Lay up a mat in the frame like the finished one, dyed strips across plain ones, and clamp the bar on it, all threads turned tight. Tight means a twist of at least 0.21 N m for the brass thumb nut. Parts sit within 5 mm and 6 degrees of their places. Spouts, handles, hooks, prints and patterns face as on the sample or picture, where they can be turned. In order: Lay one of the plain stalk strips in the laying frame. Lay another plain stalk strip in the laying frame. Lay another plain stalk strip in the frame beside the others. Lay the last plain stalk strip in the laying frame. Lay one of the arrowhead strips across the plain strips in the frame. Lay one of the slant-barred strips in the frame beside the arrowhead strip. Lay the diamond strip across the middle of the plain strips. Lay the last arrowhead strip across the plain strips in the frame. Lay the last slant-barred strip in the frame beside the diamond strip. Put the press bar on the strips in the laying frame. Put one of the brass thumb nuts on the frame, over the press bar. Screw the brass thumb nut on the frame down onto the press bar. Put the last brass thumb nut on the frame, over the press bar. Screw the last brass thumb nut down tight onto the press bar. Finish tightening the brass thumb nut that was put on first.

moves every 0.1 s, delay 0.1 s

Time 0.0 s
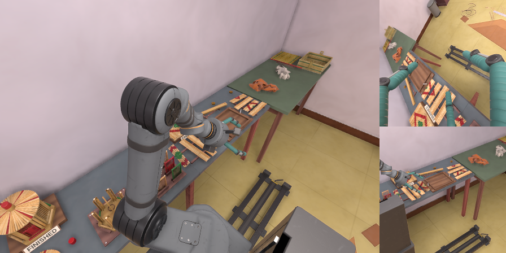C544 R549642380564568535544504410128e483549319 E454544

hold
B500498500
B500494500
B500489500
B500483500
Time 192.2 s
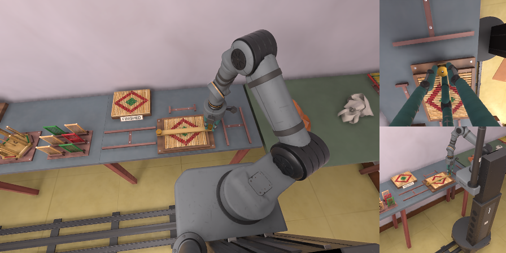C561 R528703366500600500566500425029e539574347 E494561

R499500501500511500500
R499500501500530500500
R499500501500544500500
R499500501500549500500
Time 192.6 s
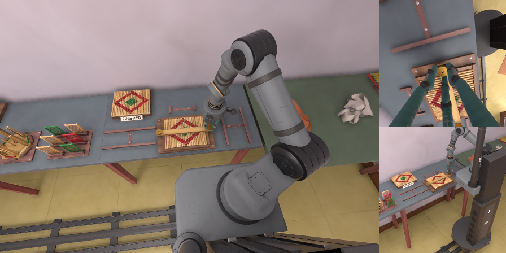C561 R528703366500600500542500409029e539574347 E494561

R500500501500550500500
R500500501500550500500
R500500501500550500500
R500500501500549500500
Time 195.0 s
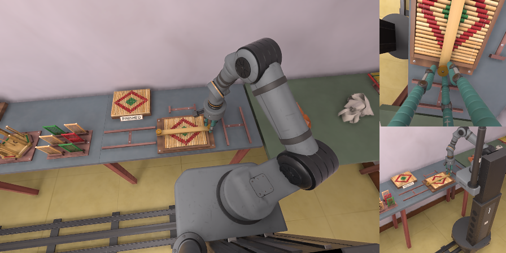C561 R528702366500600500405500530036e541576343 E494561

R500500500500447500500e499499501
R500500500500447500500
R500500500500446500500
R500500500500446500500
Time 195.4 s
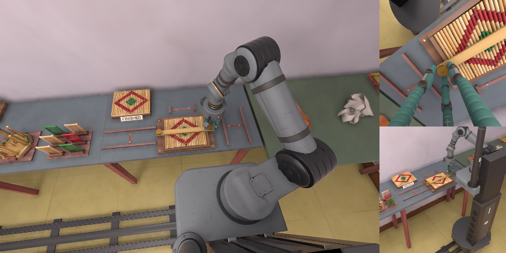C561 R528703366500600500411500454036e541576344 E494561

R500500500500446500500
R500500500500447500500
R500500500500447500500
R500500500500447499500e498500501
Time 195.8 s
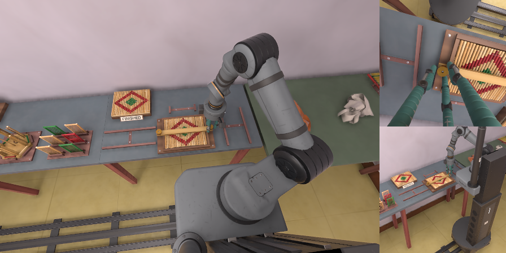C561 R528703366500600500472500404036e540575346 E494561

R500500500500458499500
R500500500500479500500
R500500500
hold
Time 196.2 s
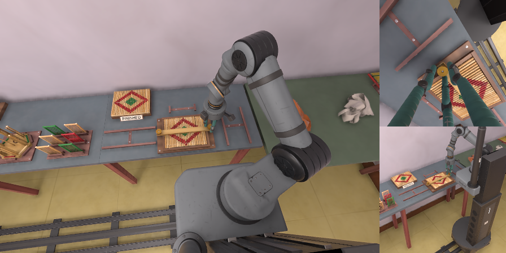C561 R528702366500600500520500402036e540574346 E494561

hold
R500500500500501500465
hold
hold
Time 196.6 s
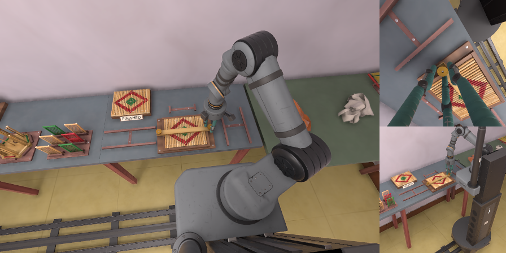C561 R528702366500600500519500402032e540574346 E494561

hold
hold
hold
hold
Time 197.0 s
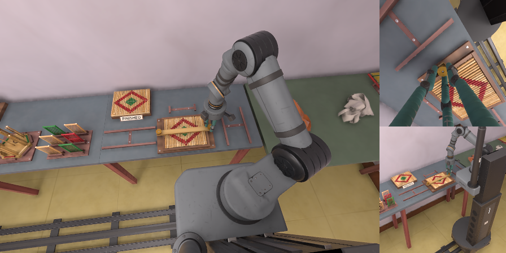C561 R528702366500600500519500402028e540574346 E494561

hold
R500500500500512500500
R500500500500534500500
R500500500500550500500
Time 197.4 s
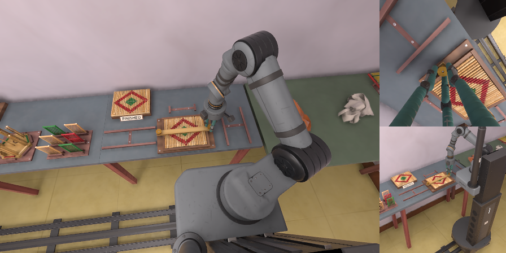C561 R528702366500600500496500400028e540574346 E494561

R499500500500555500500
R499500500500555500500
R499500500500556500500
R499500500500556500500
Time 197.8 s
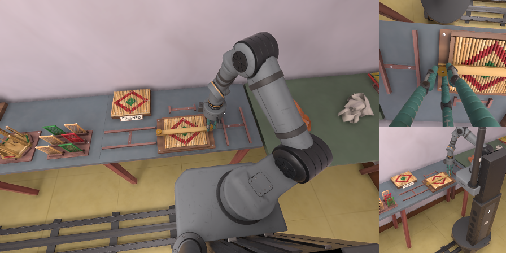C561 R528702366500600500424500435028e540575345 E494561

R499500500500556500500
R499500500500549500500
R500500500500488500500
hold
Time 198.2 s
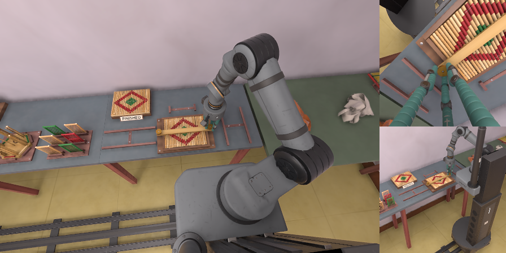C561 R528702366500600500404500471029e540575345 E494561

hold
hold
hold
R500500499500500500510
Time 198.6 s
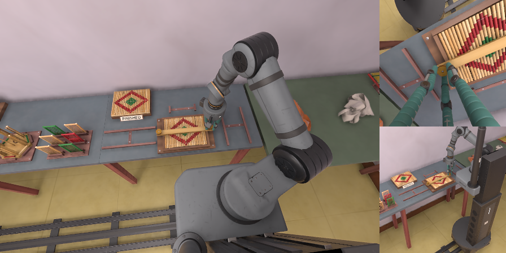C561 R528702366500600500408500460028e540575345 E494561

hold
hold
hold
R500499501
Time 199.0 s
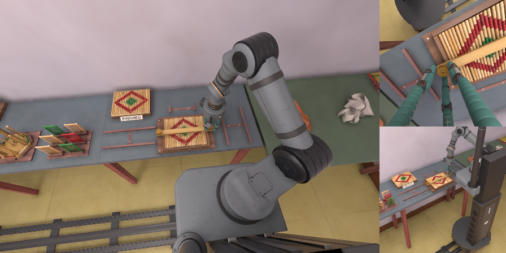C561 R528702366500600500408500460038e540575345 E494561

R500494500
R499487500
R495478499500498500500
R488474499500496500500
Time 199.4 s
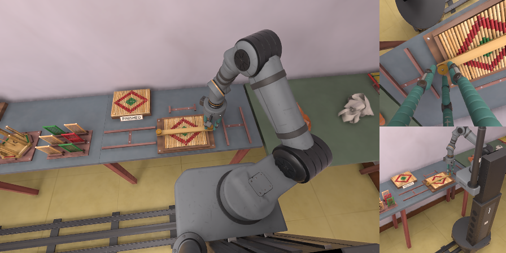C561 R527697366500600501409500459038e540570343 E494561

R476481498500490500500
R466492496499485500500
R462498496499482499500
R462500496500482500500e475506497
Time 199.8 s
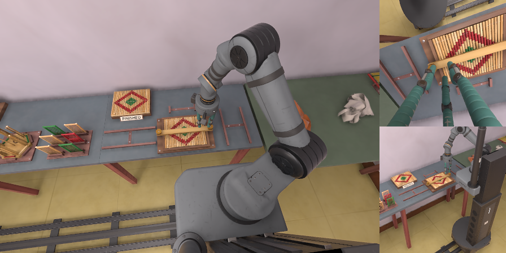C561 R514692364501600500418500442038e533567341 E494561

R463500496500482500500e478506495
R464500496500482500500e476505499
R464500496500481501500e477505499
R463501496500481501500e477505499
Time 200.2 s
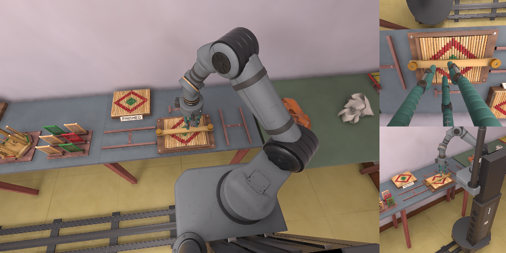C561 R498692363501600500437500422038e523569339 E494561

R463500496500482500500
R463500496500482500500
R463500496500482500500
R464500496500482501500
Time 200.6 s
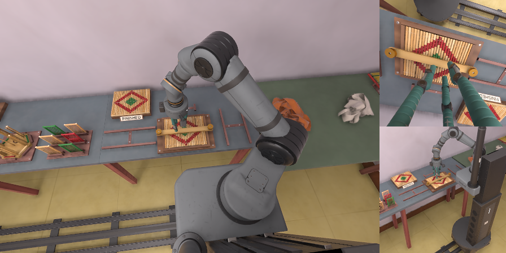C561 R483692361501600500461500408038e512572339 E494561

R463500496500482501500
R463501496500482501500
R464502496501482500500
R468506497501483500500
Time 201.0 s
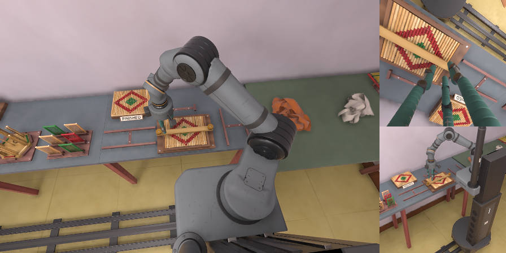C561 R467692359500600500487500401038e501575338 E494561

R477517498500487501500
R487525499500491501500
R495522500
R499514500
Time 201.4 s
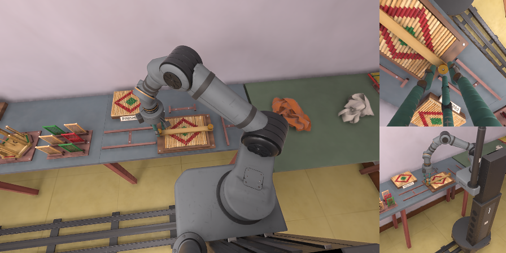C561 R460701358500600500502500400038e494582339 E494561

R500507500
hold
hold
R500499500500500500462
hold
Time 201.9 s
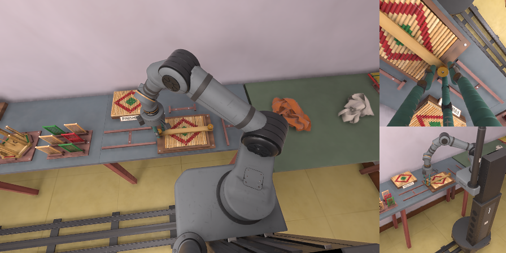C561 R460702358500600500502500400038e493583340 E494561

hold
hold
hold
hold
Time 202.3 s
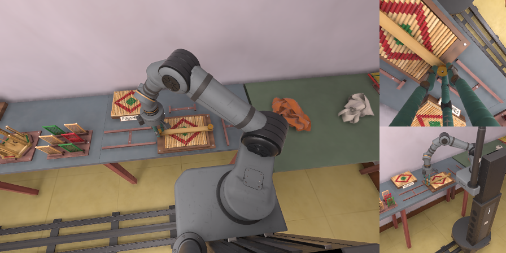C561 R460702358500600500502500400029e493583340 E494561

hold
R501500500500515500500
R501500500500537500500e503505499
R501500501499551500500
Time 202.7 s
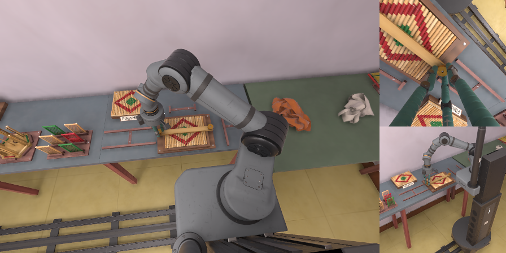C561 R460702358500600501487501401028e494584339 E494561

R501500500499556500500
R501500500499556500500
R501500500499556500500
R501500500499556500500
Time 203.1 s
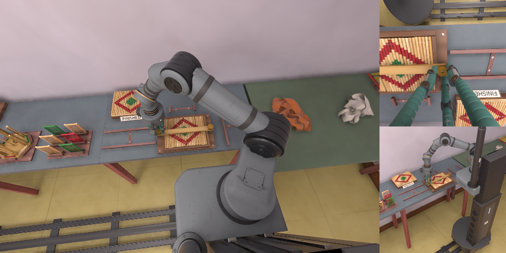C561 R460702358500600501419500441028e495585339 E494561

R501500500499557500500e505504500
R501500500499557500500
R500500500499556501500
R500500500499546501500
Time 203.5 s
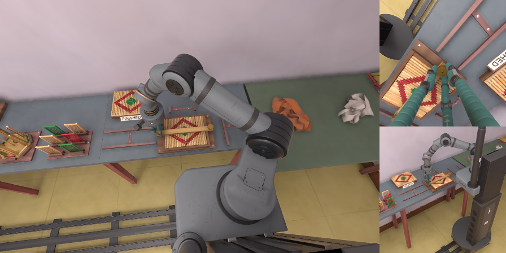C561 R460702359500600501402500520028e496586339 E494561

R500500500499530501500
R500500500499518500500
R500500500499514500500
R500500500500514500500
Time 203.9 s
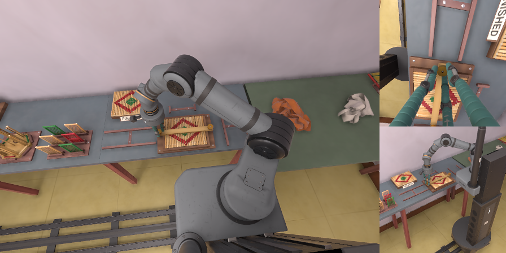C561 R460702359500600500418500558028e496587339 E494561

R500500500500514500500
R500500500500514500500
R500500500500514501500
R500500500500514500500
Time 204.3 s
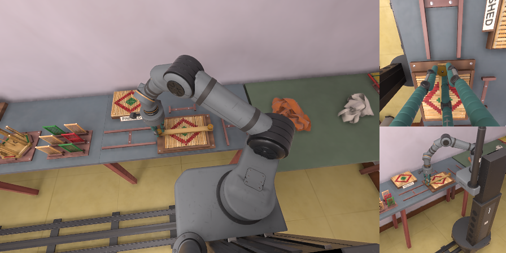C561 R460702358500600500431500573028e496587338 E494561

R500500500500514500500
R500500500500514500500
R500500500500515501500
R500500500500522500500
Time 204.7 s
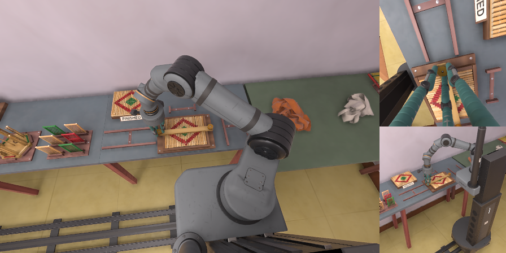C561 R460702358500600500447500585028e497587338 E494561

R500500500499532500500
R500500500500532500500
R500500500500523500500
R500500500500516500500
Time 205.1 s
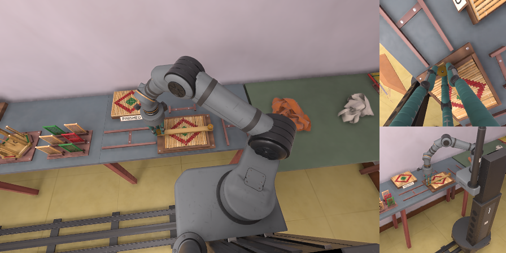C561 R460702358500600500484500599028e497587338 E494561

R500500500500514501500
R500500500500515500500
R500500500500515500500
R500500500500511500500
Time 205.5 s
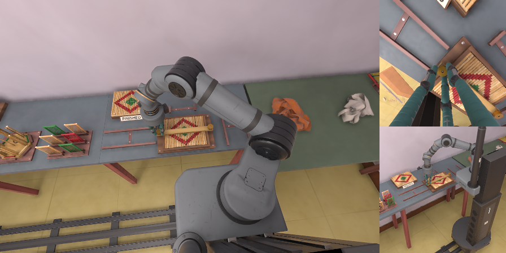C561 R460702358500600500504500600028e497588338 E494561

hold
hold
R500500500500501500510
hold
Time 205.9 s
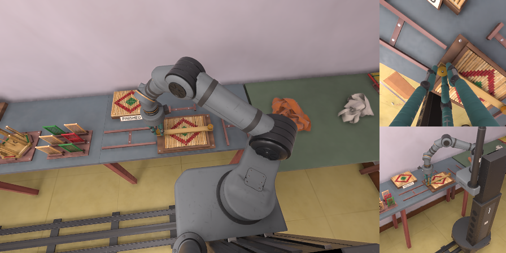C561 R460702358500600500511500599028e497588338 E494561

hold
hold
hold
R500495500
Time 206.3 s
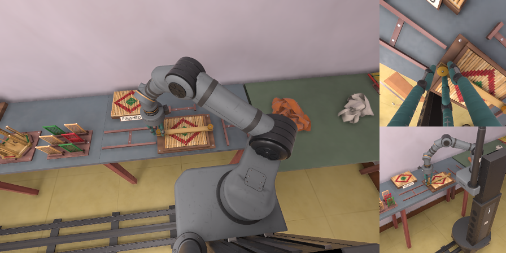C561 R460702358500600500511500599038e497588338 E494561

R500487500
R501475498
R504463495500500500522e515477490
R506459493
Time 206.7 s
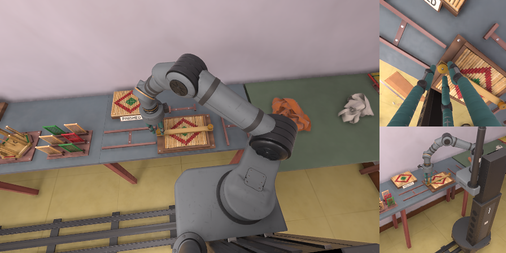C561 R460695358500600501511499599038e501581336 E494561

R508462490
R507472491
R505483493
R503492496
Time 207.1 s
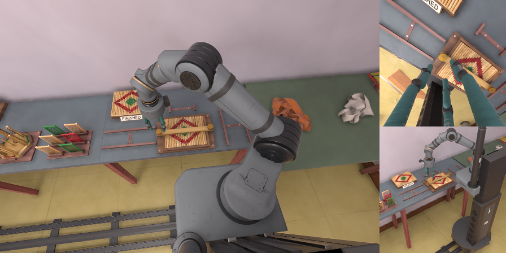C561 R463680354499600501511499599060e507571332 E494561

R502497498
hold
hold
hold
